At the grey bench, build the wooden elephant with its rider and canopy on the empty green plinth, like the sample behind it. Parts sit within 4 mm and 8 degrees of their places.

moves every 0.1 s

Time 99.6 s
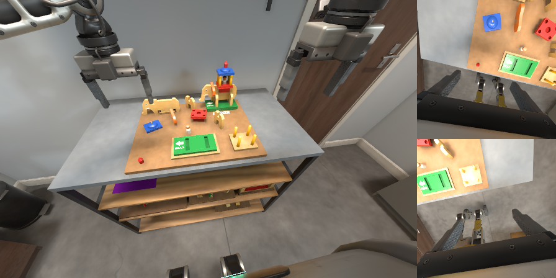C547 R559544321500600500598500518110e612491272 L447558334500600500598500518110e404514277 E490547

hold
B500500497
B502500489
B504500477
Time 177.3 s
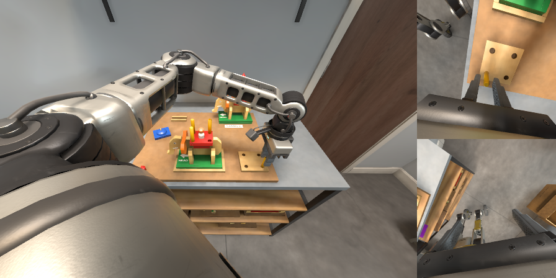C545 R612545238500600500572500431110e603492166 L554603322500600500501500600028e485535340 E544545

hold
hold
hold
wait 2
L500486500
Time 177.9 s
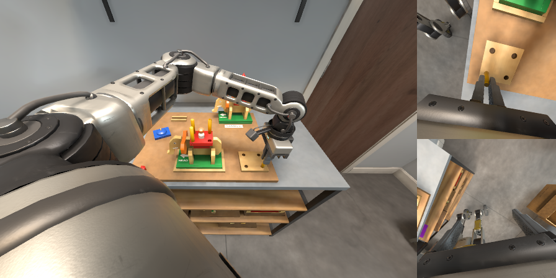C545 R612545238500600500572500431110e603492166 L554603322500600500501500600011e485535340 E544545

L498471500
L489460501
L477457502
L466459503
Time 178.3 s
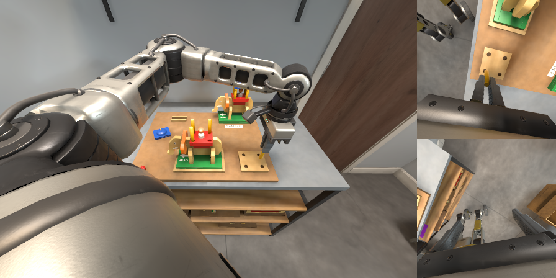C545 R612545238500600500572500431110e603492166 L547586323501600500501500600011e479528341 E544545

L459464504
L455469504
L454472504
L452475504
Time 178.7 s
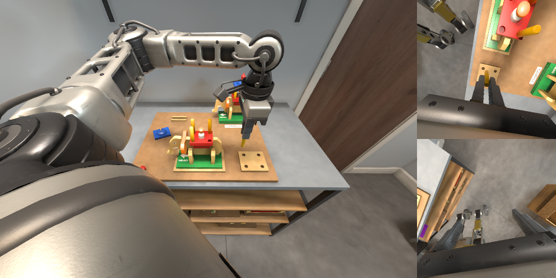C545 R612545238500600500572500431110e603492166 L531574324501600500501500600011e461524342 E544545

L450478504
L451483504
L454488504
L465497503
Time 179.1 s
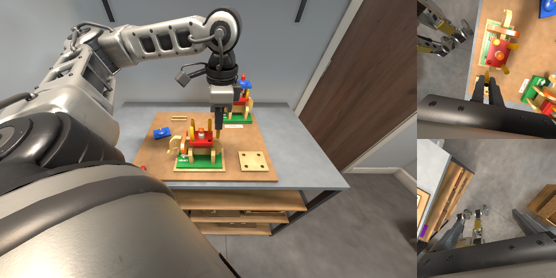C545 R612545238500600500572500431110e603492166 L509566326501600500501500600011e440524338 E544545

L477504502
L489505502
L496502501500499501500
hold
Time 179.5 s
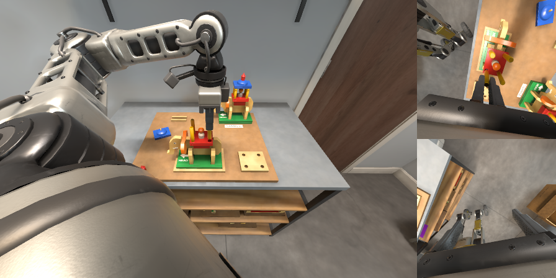C545 R612545238500600500572500431110e603492166 L504568326500600500500500600011e434526335 E544545

hold
hold
L501502500
L501504500
L500506500
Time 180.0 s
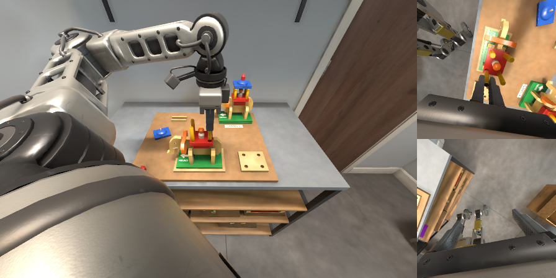C545 R612545238500600500572500431110e603492166 L505569326500600500500500600011e434526335 E544545

L499506500
L499506500
L500506500
L501506500
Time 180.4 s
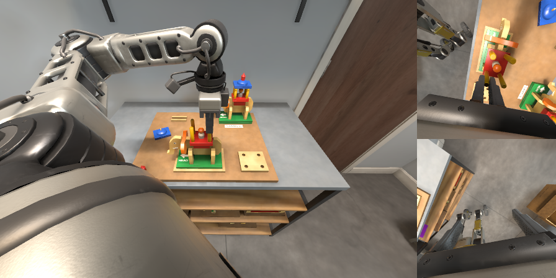C545 R612545238500600500572500431110e603492166 L504571326500600500500500600011e434527335 E544545

L500505500
L500503500
hold
hold
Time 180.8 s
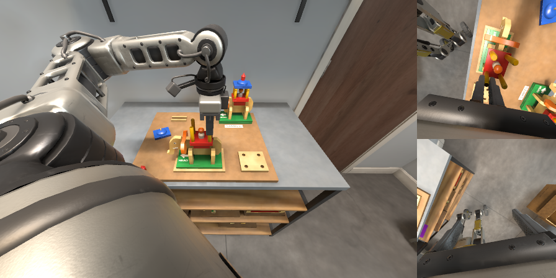C545 R612545238500600500572500431110e603492166 L505573326500600500500500600011e434527335 E544545

hold
hold
hold
hold
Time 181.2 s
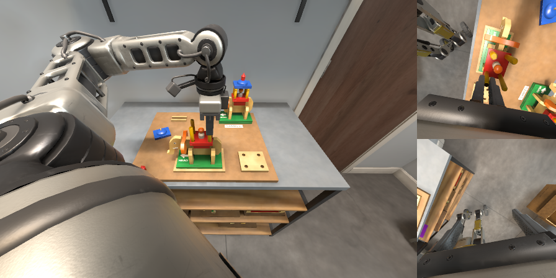C545 R612545238500600500572500431110e603492166 L505573326500600500500500600011e434527335 E544545

hold
hold
hold
hold
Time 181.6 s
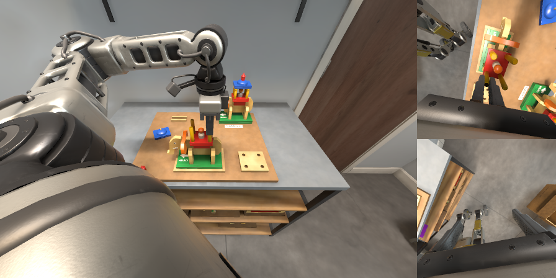C545 R612545238500600500572500431110e603492166 L505573326500600500500500600011e434527335 E544545

L500501500500500500517
hold
hold
hold
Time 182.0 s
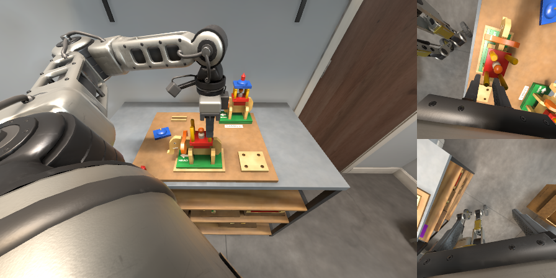C545 R612545238500600500572500431110e603492166 L505573326500600500500500600028e434527335 E544545

L500498500e497495499
L500486501e499494500
L498472502500499500500e499491499
L487469510500497500500
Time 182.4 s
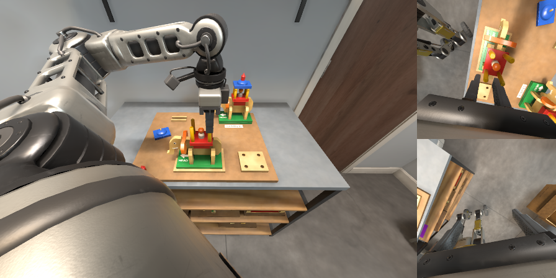C545 R612545238500600500572500431110e603492166 L504567327500600500499500600028e434525335 E544545

L474474519500494500540
L463490527500493500540
L459507531500493500540
L459519532500492500519
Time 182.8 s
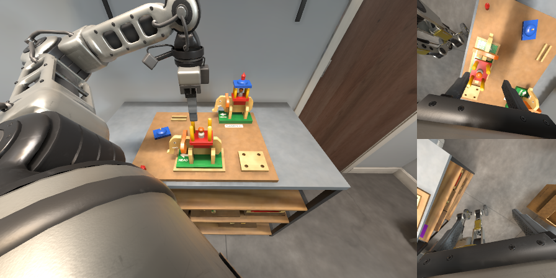C545 R612545238500600500572500431110e603492166 L491562337501600500490500600072e422528328 E544545

L460524531500492500500
L460527530500492501500
L461529529500492501500
L463531529501492501500
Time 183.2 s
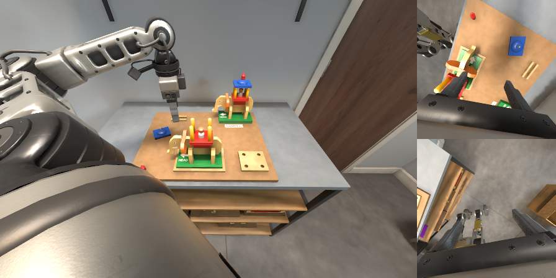C545 R612545238500600500572500431110e603492166 L474573350500600499478501598082e411533318 E544545

L464532528501492500500
L464533527500492500500
L465534527500492500500
L468534525501493500500
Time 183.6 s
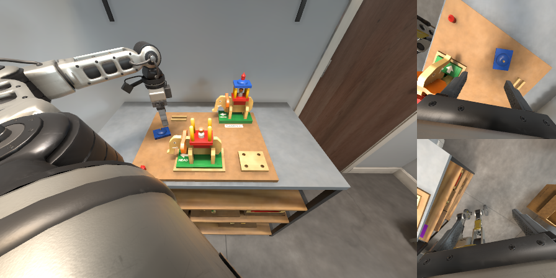C545 R612545238500600500572500431110e603492166 L458587361500600499467501594082e406535312 E544545

L471534522501494500500
L478529516501495501500
L487522510501496500500
L494512505
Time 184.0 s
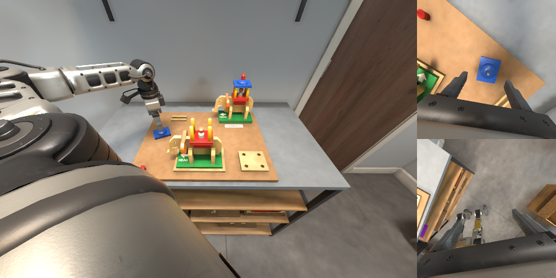C545 R612545238500600500572500431110e603492166 L449599369500600500460500592082e405534312 E544545

L498504502500500500500
hold
hold
hold
hold
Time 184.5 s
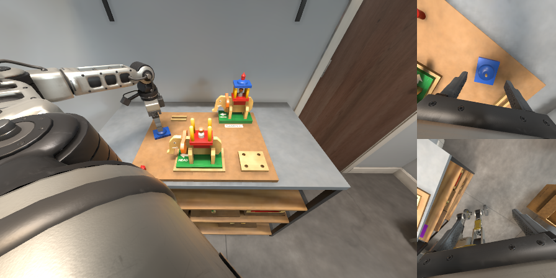C545 R612545238500600500572500431110e603492166 L448600369500600500460500592082e405534312 E544545

L501511500
L501521500
L501527500
L501525500
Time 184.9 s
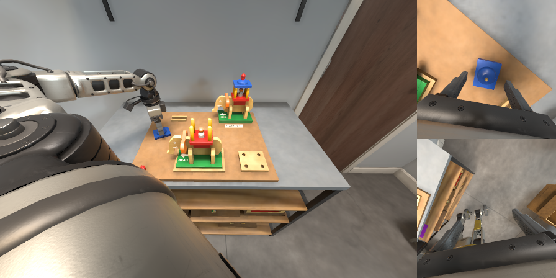C545 R612545238500600500572500431110e603492166 L449608369500600500460500592082e407534313 E544545

L500520500
L500513500
L500507500
hold
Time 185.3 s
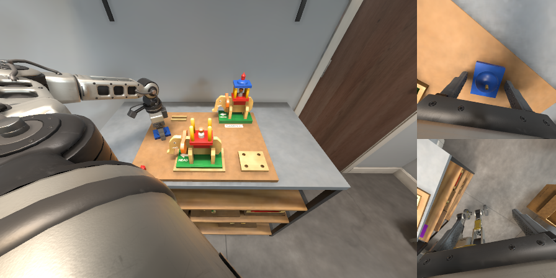C545 R612545238500600500572500431110e603492166 L449614369500600500460500592082e408534315 E544545

hold
L500499500500500500460
L500500500500500500460
L500500500500500500460
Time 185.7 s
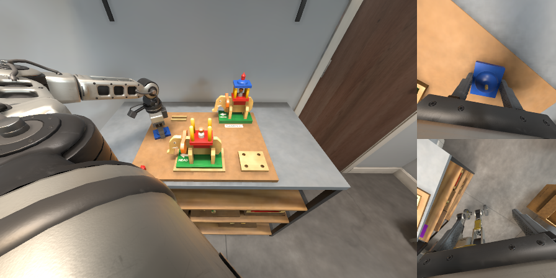C545 R612545238500600500572500431110e603492166 L449614369500600500460500592057e408534315 E544545

L500500500500500500490
L500500500500500500490
L500500500500500500490
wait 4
L501485499500501500500
L502469498500502500500
L506456495500504500500
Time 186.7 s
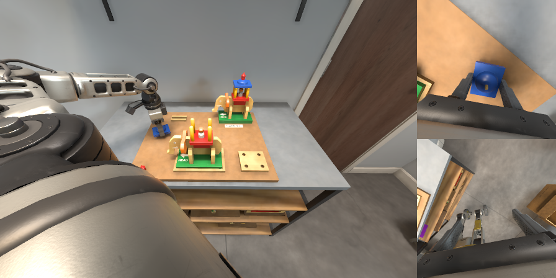C545 R612545238500600500572500431110e603492166 L449608369500600500461500592057e407534313 E544545

L511450491500506500500
L517449487500507500500
L522452484500507500500
L526456480499508500500
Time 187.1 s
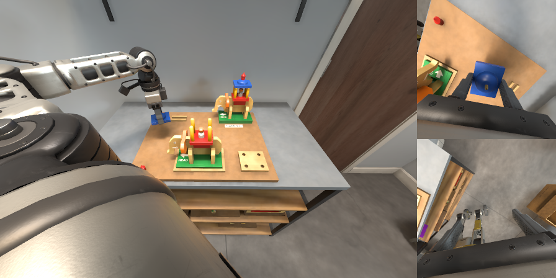C545 R612545238500600500572500431110e603492166 L456587364500600501470499595057e405533311 E544545

L530458477499508500500
L533462475500508500500
L535466473500508500500
L537470472499508500500
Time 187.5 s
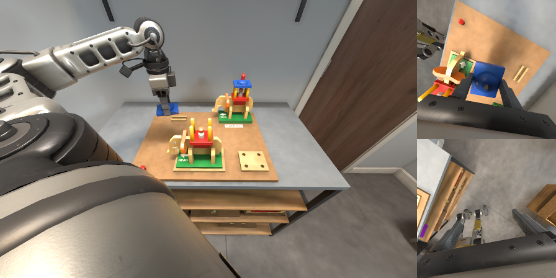C545 R612545238500600500572500431110e603492166 L467572355500600501480499598057e409532316 E544545

L538473471499508500500
L540477469499508500500
L542482468500507500500
L541491468500506500500e531490522
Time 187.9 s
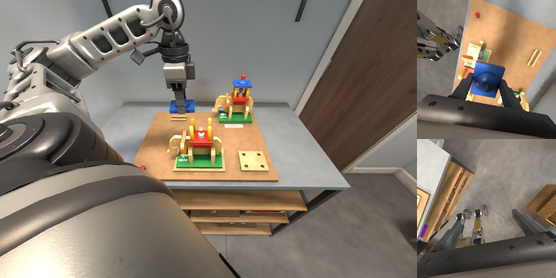C545 R612545238500600500572500431110e603492166 L486560340500600501493499600057e420530327 E544545

L537501471499506500500e528491519
L526511480499505500500e518496512
L514517489e508500505
L506512496500501499500
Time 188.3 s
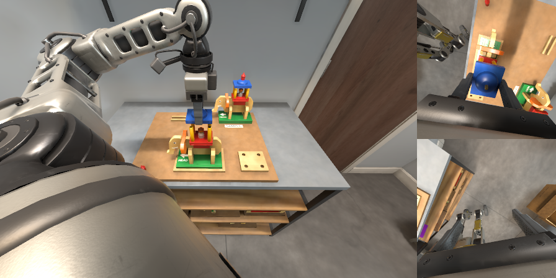C545 R612545238500600500572500431110e603492166 L497564331499600500500500600057e428528332 E544545

L502504499
L500500500
hold
hold
L500502500
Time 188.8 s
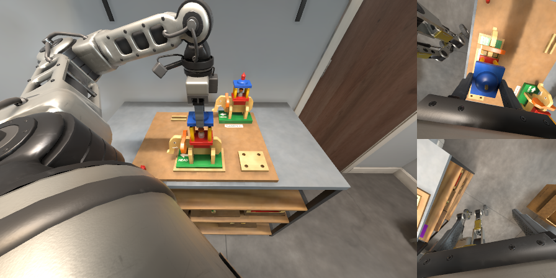C545 R612545238500600500572500431110e603492166 L498565331500600500500500600057e428528332 E544545

L500504500
L500505500
L500505501
L500506500
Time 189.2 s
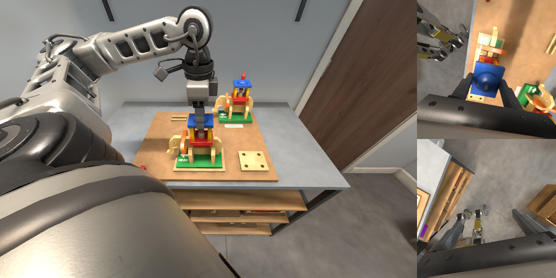C545 R612545238500600500572500431110e603492166 L498567331500600500500500600057e428528332 E544545

L500506500
L500506500
L500504500
L500502500
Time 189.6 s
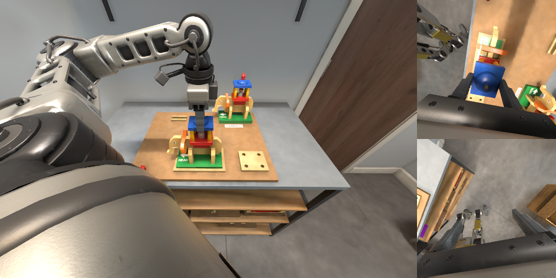C545 R612545238500600500572500431110e603492166 L498569331500600500500500600057e427529332 E544545

hold
hold
L500501500500500500515
hold
hold
